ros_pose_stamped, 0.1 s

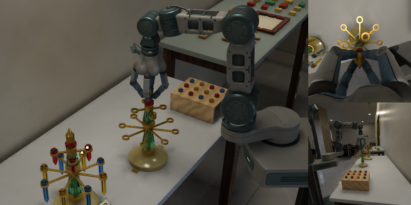R 511 -70 289, 0 0 -100, -98 20 0, 20, tips 0 -20 156, 20 0 156, 0 19 156, -19 0 157. Base. Camera 561 1346 1142, -4 -85 -53, -100 4 2
pose: {position: {x: 0.5105, y: -0.0698, z: 0.2891}, orientation: {x: -0.632, y: 0.775, z: -0.001, w: 0.000}}
gripper: {position: 0.0200}
thumb: {thumb_x: 0.0000, thumb_y: -0.0198, thumb_z: 0.1561}
index: {index_x: 0.0198, index_y: 0.0000, index_z: 0.1561}
middle: {middle_x: 0.0000, middle_y: 0.0192, middle_z: 0.1561}
ring: {ring_x: -0.0193, ring_y: 0.0000, ring_z: 0.1566}
base: {forward: 0.0000, left: 0.0000, turn_left: 0.000}

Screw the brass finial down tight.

pose: {position: {x: 0.5105, y: -0.0698, z: 0.2909}, orientation: {x: -0.632, y: 0.775, z: -0.001, w: 0.001}}
gripper: {position: 0.0066}
thumb: {thumb_x: 0.0000, thumb_y: -0.0193, thumb_z: 0.1557}
index: {index_x: 0.0183, index_y: 0.0000, index_z: 0.1551}
middle: {middle_x: 0.0000, middle_y: 0.0178, middle_z: 0.1552}
ring: {ring_x: -0.0178, ring_y: 0.0000, ring_z: 0.1557}
